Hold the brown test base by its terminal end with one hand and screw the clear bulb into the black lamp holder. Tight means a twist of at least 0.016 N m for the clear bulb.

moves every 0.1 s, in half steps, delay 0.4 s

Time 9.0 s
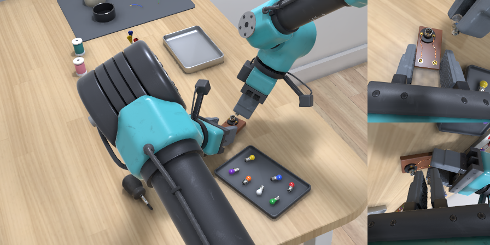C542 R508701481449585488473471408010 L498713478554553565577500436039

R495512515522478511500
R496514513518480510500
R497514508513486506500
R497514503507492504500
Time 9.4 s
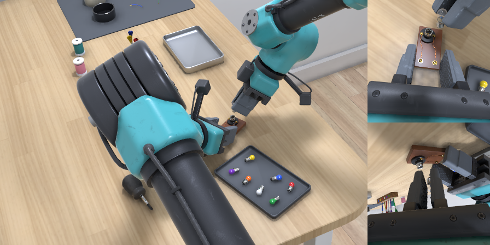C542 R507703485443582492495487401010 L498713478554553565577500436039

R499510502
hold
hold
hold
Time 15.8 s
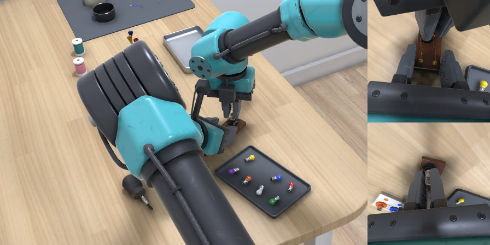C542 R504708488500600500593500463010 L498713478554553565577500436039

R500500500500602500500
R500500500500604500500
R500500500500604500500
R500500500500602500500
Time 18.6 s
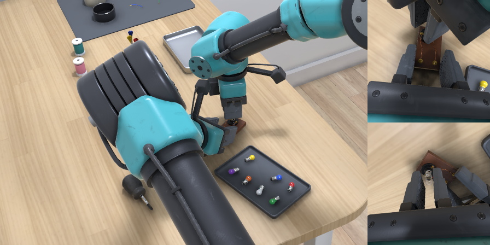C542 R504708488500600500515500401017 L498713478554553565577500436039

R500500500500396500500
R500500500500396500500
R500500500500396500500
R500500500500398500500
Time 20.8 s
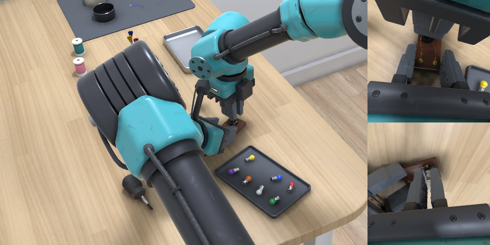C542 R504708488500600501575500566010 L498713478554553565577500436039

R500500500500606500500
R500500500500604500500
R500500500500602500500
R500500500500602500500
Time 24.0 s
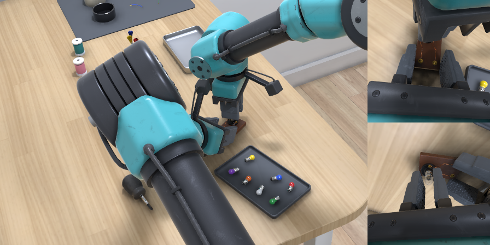C542 R504708488500600500474500404017 L498713478554553565577500436039

R500500500498398499500
R500500500500398500500
R500500500499396502500
R500500500500396500500
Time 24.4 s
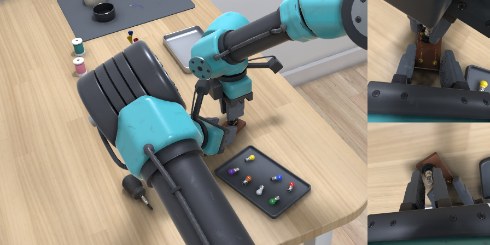C542 R504708488500600500551500414017 L498713478554553565577500436039

R500500500500396500500
R500500500500398500500
R500500500500398500500
R500500500500406500500
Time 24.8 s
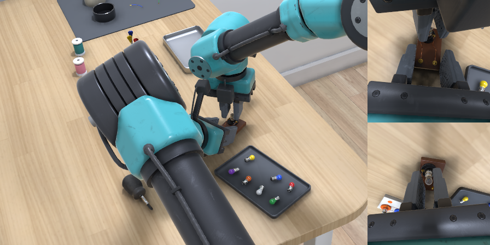C542 R504708488500600500597500476017 L498713478554553565577500436039

R500500500499428502500
R500500500500464500500
R500500500500490500500
hold
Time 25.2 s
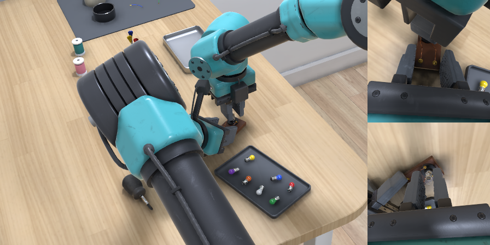C542 R504708488500600500586500551017 L498713478554553565577500436039

hold
R500500500500500500492
hold
hold
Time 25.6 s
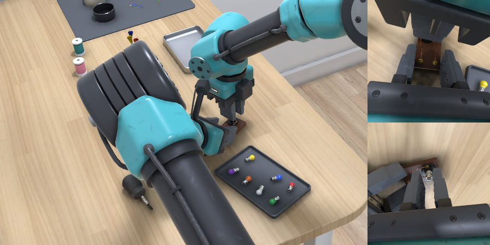C542 R504708488500600500571500570017 L498713478554553565577500436039

R500500500500502500497
hold
hold
R500500500500512500500
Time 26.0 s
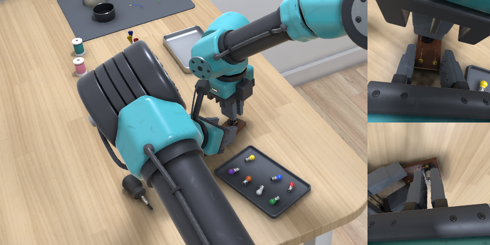C542 R504708488500600500571500570010 L498713478554553565577500436039

R500500500500544500500
R500500500500576500500
R500500500500594500500
R500500500500600500500
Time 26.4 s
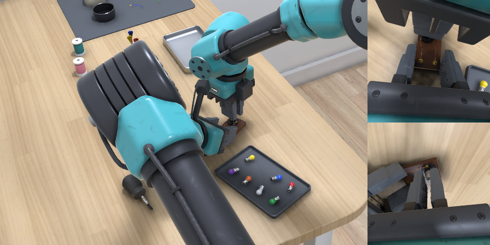C542 R504708488500600500573500569010 L498713478554553565577500436039

R500500500500602500500
R500500500500602500500
R500500500500602500500
R500500500500604500500
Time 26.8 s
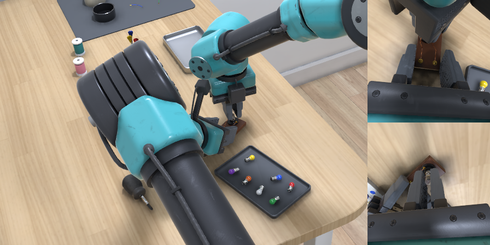C542 R504708488500600500599500516010 L498713478554553565577500436039

R500500500500602500500
R500500500500602500500
R500500500500604500500
R500500500500604500500
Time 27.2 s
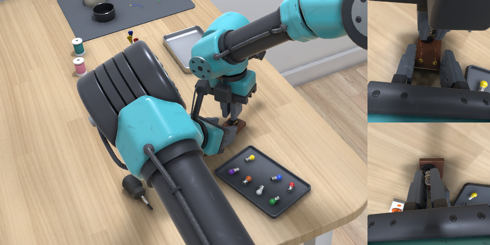C542 R504708488500600500581500441010 L498713478554553565577500436039

R500500500500604500500
R500500500500602500500
R500500500500604500500
R500500500500604500500
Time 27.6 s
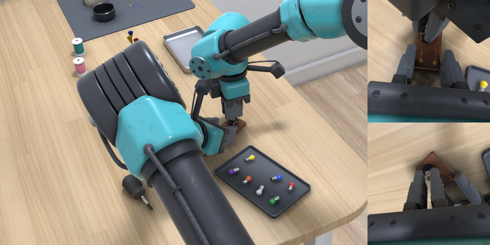C542 R504708488500600500515500401010 L498713478554553565577500436039

R500500500500604500500
R500500500500602500500
R500500500500598500500
R500500500500590500500
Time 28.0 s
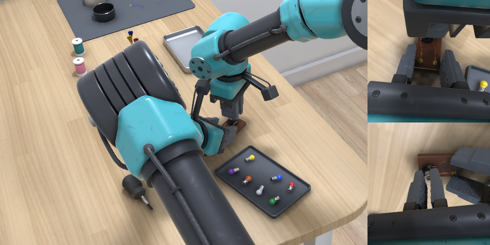C542 R504708488500600500440500420010 L498713478554553565577500436039

R500500500500566500507
R500500500500530500500
hold
hold
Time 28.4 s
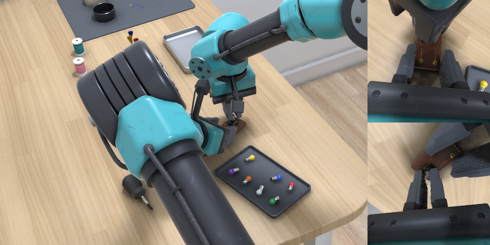C542 R504708488500600500401500483010 L498713478554553565577500436039

R500500500500480500500
R500500500500448500500
R500500500500420500500
R500500500500406500500
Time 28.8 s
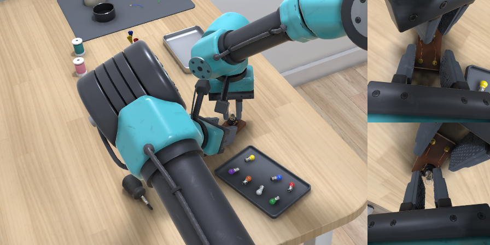C542 R504708488500600500400500505017 L498713478554553565577500436039

R500500500500400500500
R500500500500396500500
R500500500498398499500
R500500500498396499500
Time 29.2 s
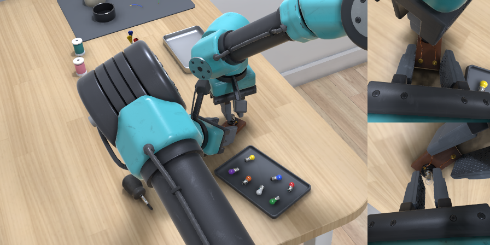C542 R504708488500600500408500461017 L498713478554553565577500436039

R500500500500396500500
R500500500500398500500
R500500500500398500500
R500500500500396500500
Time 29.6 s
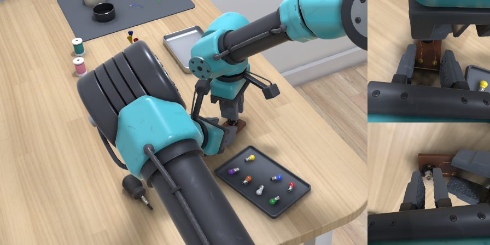C542 R504708488500600500463500407017 L498713478554553565577500436039

R500500500500396500500
R500500500500396500500
R500500500500396500500
R500500500500394500500
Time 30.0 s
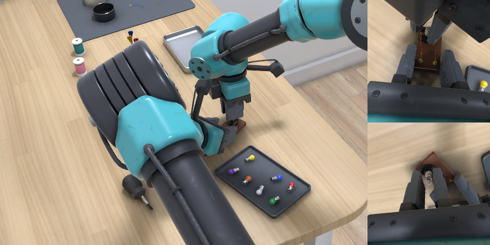C542 R504708488500600500540500408017 L498713478554553565577500436039

R500500500498396499500
R500500500498398499500
R500500500499398502500
R500500500499404502500
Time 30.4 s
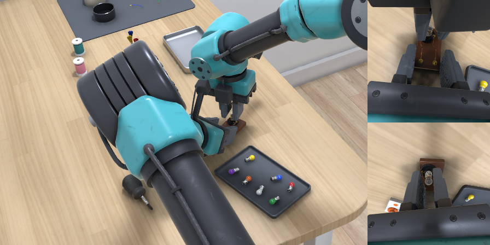C542 R504708488500600500593500464017 L498713478554553565577500436039

R500500500500414500500
R500500500500442500500
R500500500500476500500
hold
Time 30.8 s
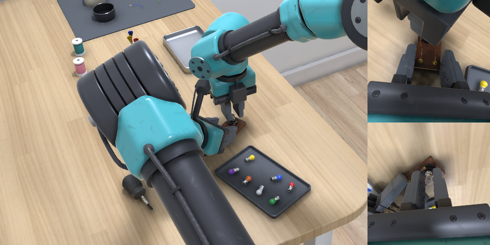C542 R504708488500600500591500541017 L498713478554553565577500436039

R500500500500500500500
R500500500500500500492
hold
hold
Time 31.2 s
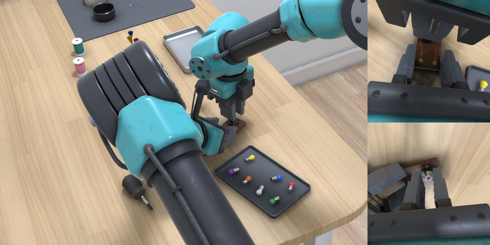C542 R504708488500600500572500570017 L498713478554553565577500436039

R500500500500500500497
hold
hold
R500500500500502500500
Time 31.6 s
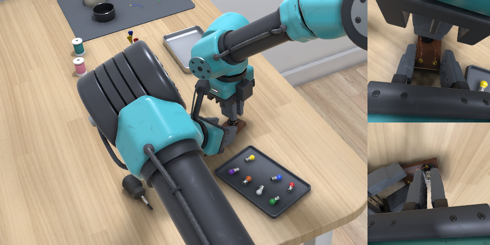C542 R504708488500600500572500570010 L498713478554553565577500436039

R500500500500526500500
R500500500500558500500
R500500500500584500500
R500500500500598500500
R500500500500604500500
R500500500500602500500
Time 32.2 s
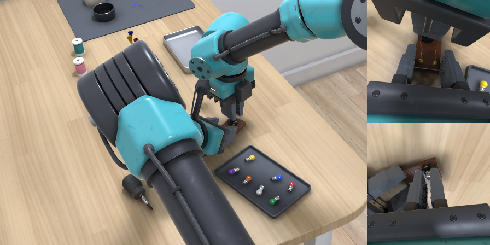C542 R504708488500600500581500559010 L498713478554553565577500436039

R500500500500604500500
R500500500500604500500
R500500500500604500500
R500500500501602498500
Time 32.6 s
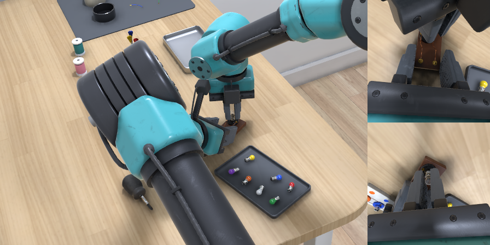C542 R504708488500600500599500489010 L498713478554553565577500436039

R500500500501604498500
R500500500500604500500
R500500500500602500500
R500500500500604500500
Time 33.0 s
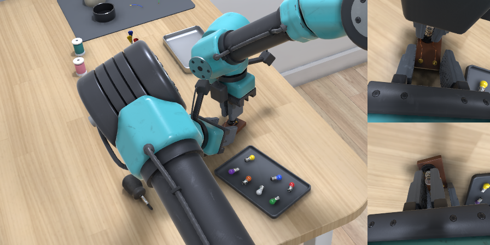C542 R504708488500600500562500422010 L498713478554553565577500436039

R500500500500604500500
R500500500500604500500
R500500500501602498500
R500500500501604498500
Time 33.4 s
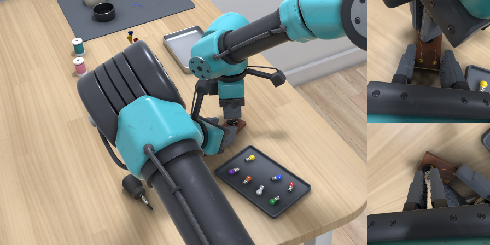C542 R504709488500600500488500401010 L498713478554553565577500436039

R500500500500602500500
R500500500500594500500
R500500500500582500507
R500500500500552500500
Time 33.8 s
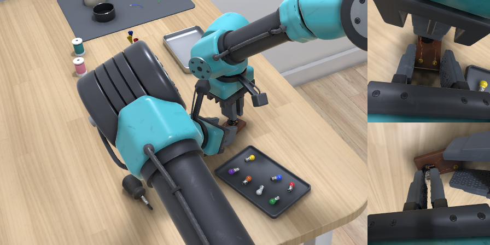C542 R504709488500600500420500440010 L498713478554553565577500436039

R500500500500518500500
hold
R500500500500496500500
R500500500500468500500
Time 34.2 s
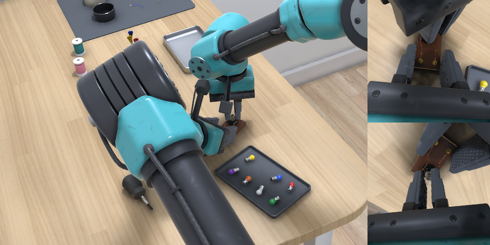C542 R504709488500600500400500502016 L498713478554553565577500436039

R500500500500434500500
R501500498500412500500
R501500498500402500500
R500500500500396500500
